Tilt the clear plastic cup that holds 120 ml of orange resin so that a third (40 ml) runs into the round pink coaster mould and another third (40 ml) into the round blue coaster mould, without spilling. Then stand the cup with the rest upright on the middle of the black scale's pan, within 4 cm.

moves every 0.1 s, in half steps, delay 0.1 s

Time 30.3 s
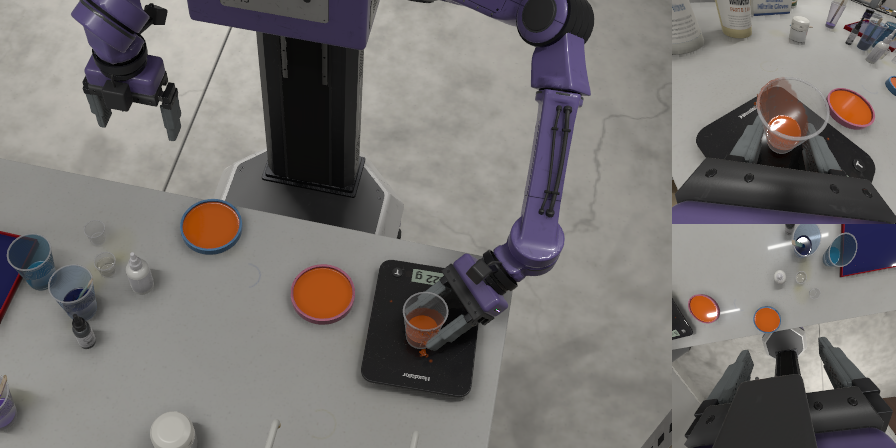C557 R432769462500600500403500523094e415718544 L534830412425554462455500589061e584756504

hold
hold
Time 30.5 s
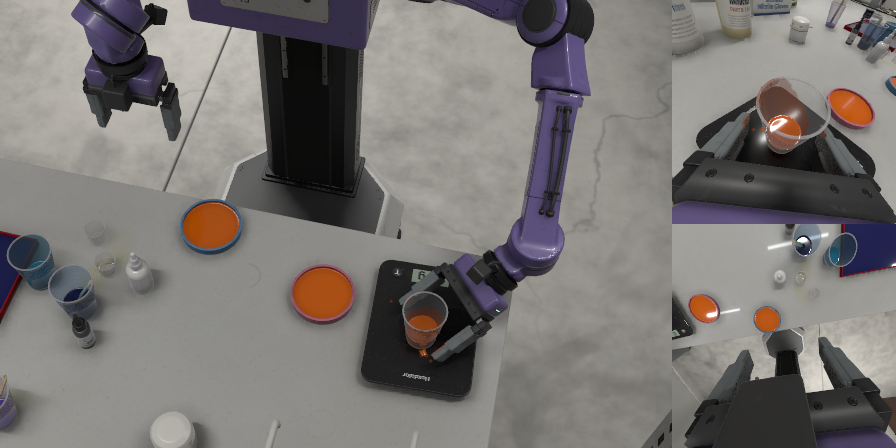C557 R432769462500600500403500523094e415718544 L534830412425554462455500589094e584756504

L498500501
L503498503
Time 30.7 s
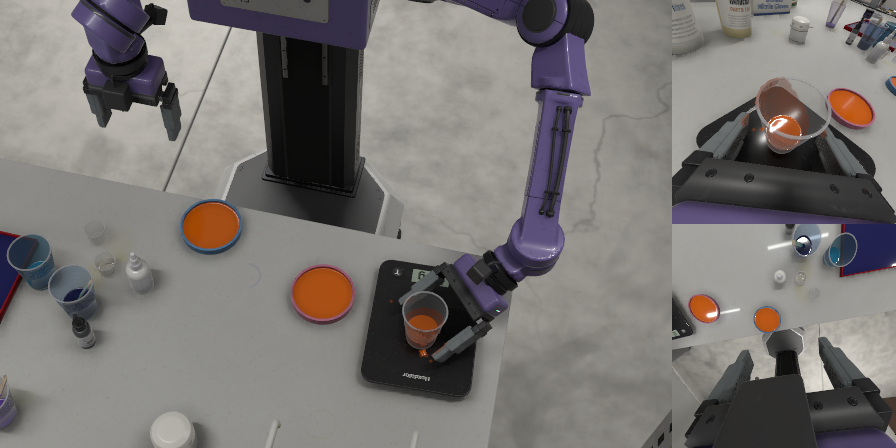C557 R432769462500600500403500523094e415718544 L534830412425554462455500589094e584756504

L515492508
L532478516
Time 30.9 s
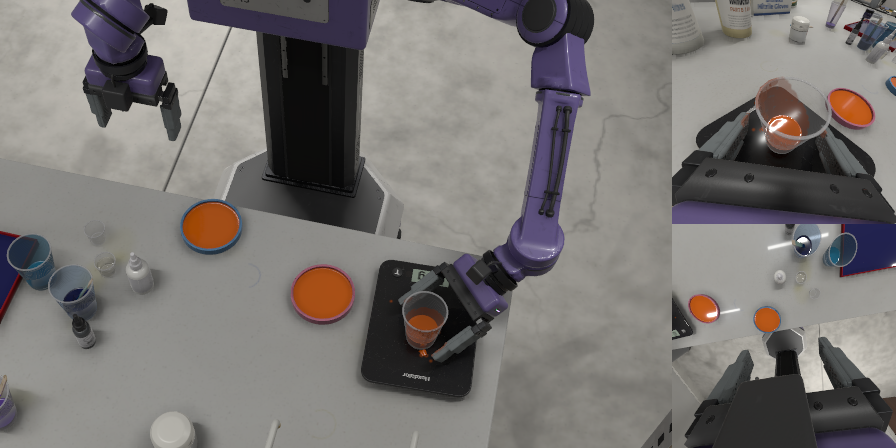C557 R432769462500600500403500523094e415718544 L534830412425554462455500589094e584756504

L553458526
L568438533
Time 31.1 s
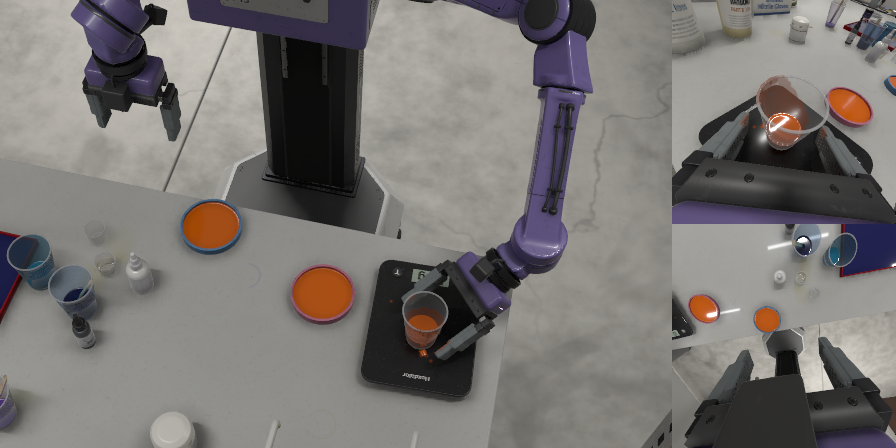C557 R432769462500600500403500523094e415718544 L536829413425554462455500589094e585755505

L571420538
L568408534
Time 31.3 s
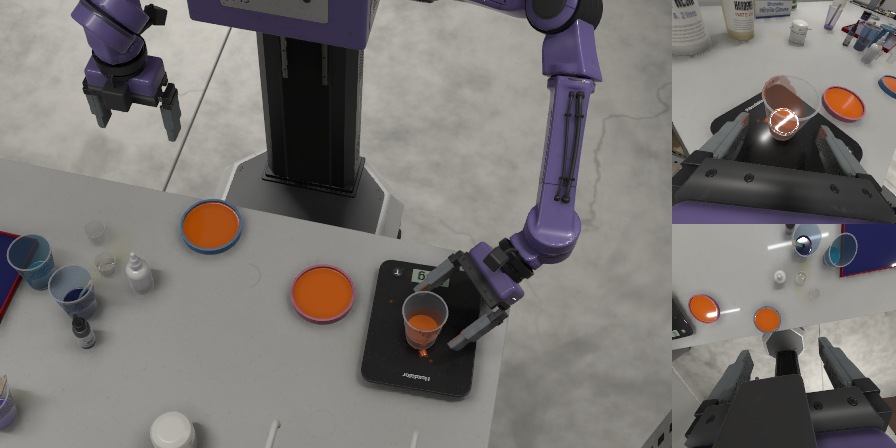C557 R432769462500600500403500523094e415718544 L543823416425554462455500589094e590752512

L556400530
L546406522
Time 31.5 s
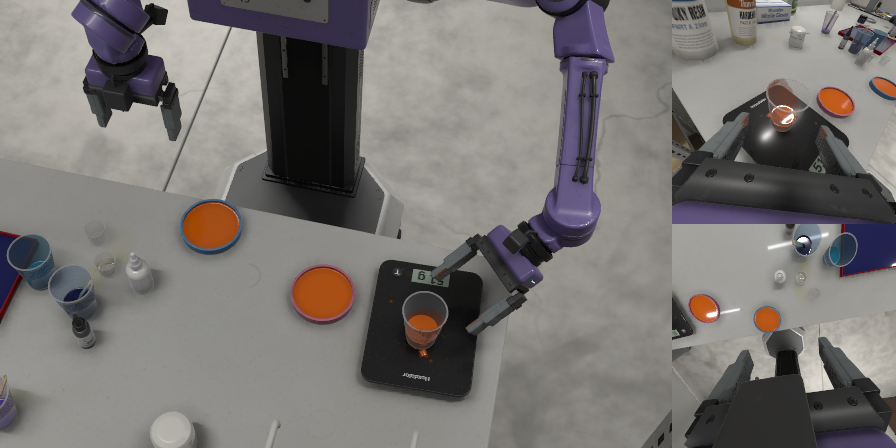C557 R432768462500600500403500523094e415718544 L549815419425554462455500589094e592748517

L532426516
L519450509
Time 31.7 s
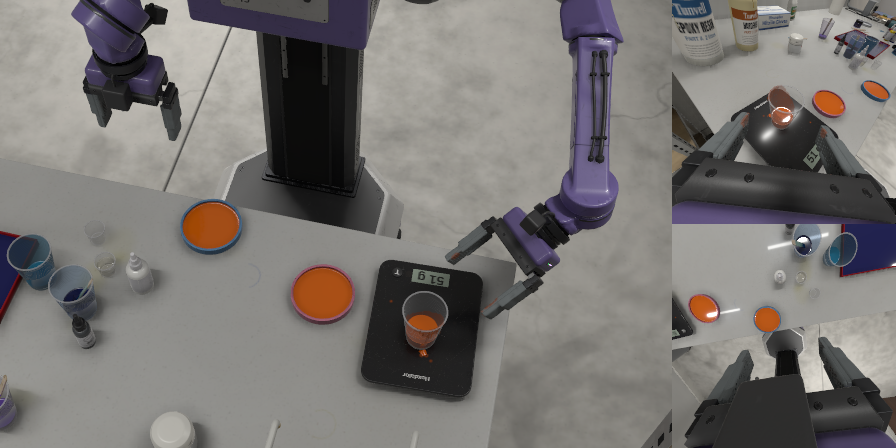C557 R432769462500600500403500523094e415718544 L553807421425554462455500589094e592745520

hold
hold
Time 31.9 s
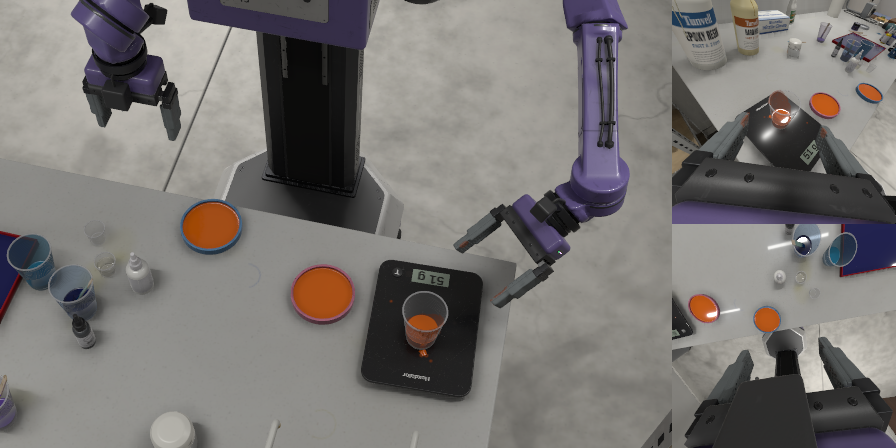C557 R432769462500600500403500523094e415718544 L554803422425554462455500589094e592744521

hold
hold
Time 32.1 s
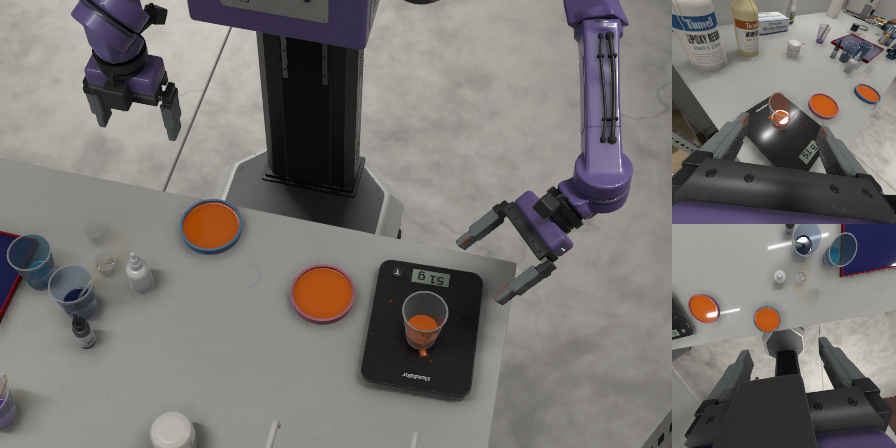C557 R432769462500600500403500523094e415718544 L554803422425554462455500589094e592744521

hold
hold
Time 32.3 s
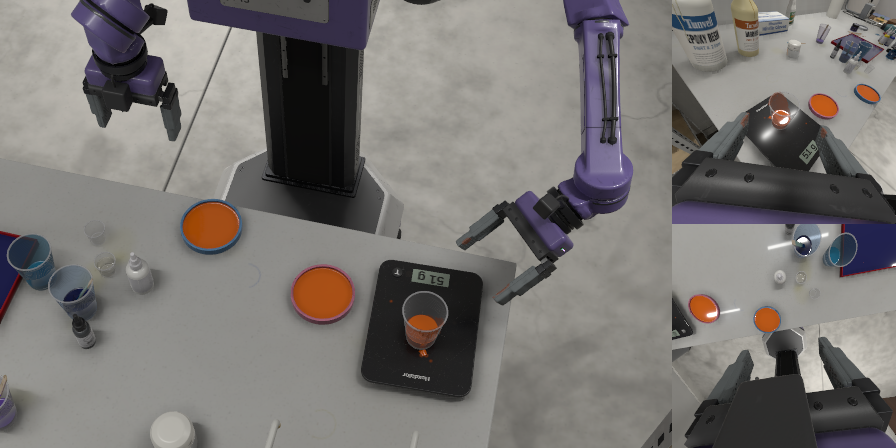C557 R432769462500600500403500523094e415718544 L554803422425554462455500589094e592744521

hold
hold
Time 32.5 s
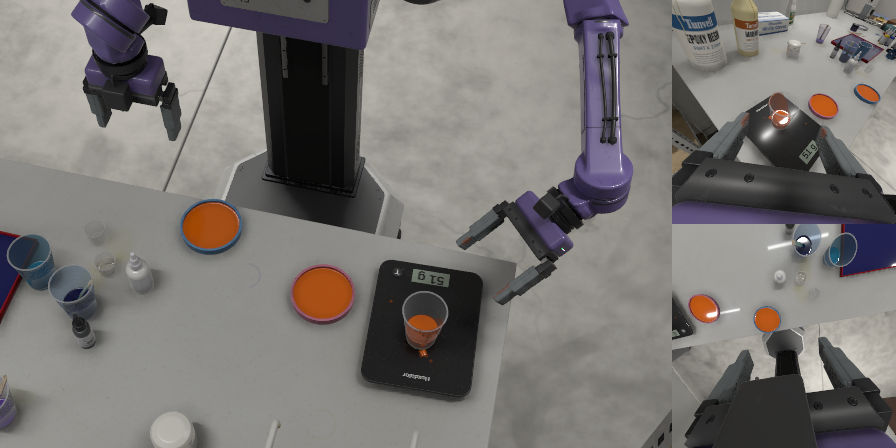C557 R432769462500600500403500523094e415718544 L554803422425554462455500589094e592744521

hold
hold
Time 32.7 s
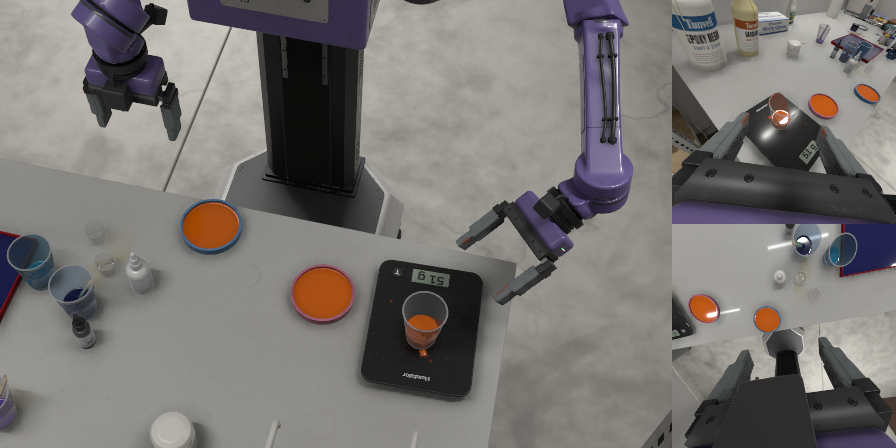C557 R432769462500600500403500523094e415718545 L554803422425554462455500589094e592744521

hold
hold
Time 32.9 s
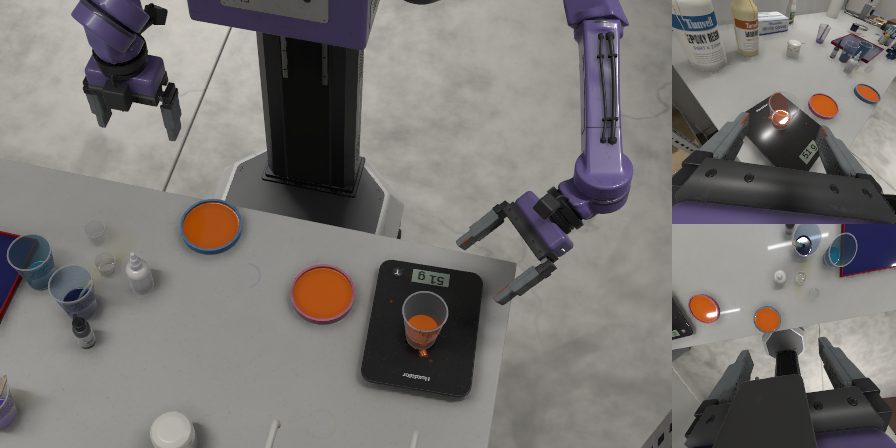C557 R432769462500600500403500523094e415718545 L554803422425554462455500589094e592744521

hold
hold
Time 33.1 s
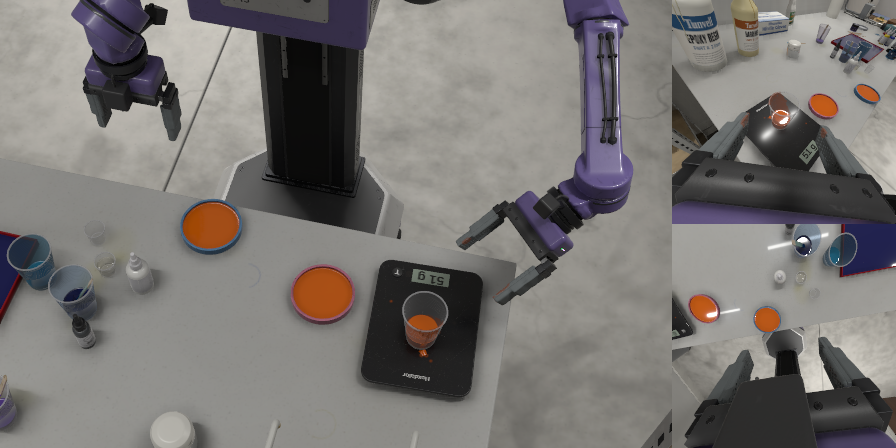C557 R432769462500600500403500523094e415718545 L554803422425554462455500589094e592744521

hold
hold
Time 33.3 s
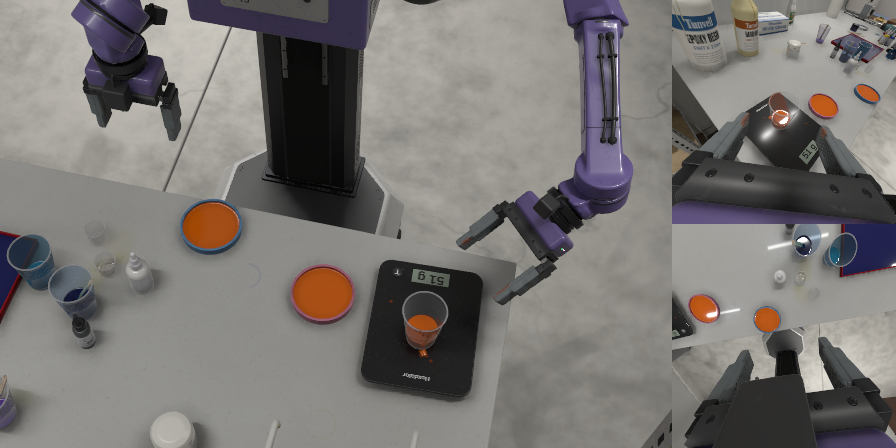C557 R432769462500600500403500523094e415718544 L554803422425554462455500589094e592744521

hold
hold
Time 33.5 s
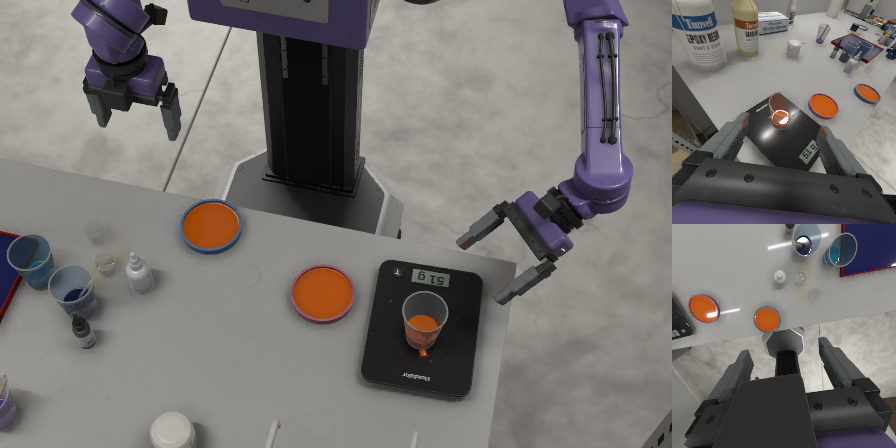C557 R432769462500600500403500523094e415718544 L554803422425554462455500589094e592744521

done
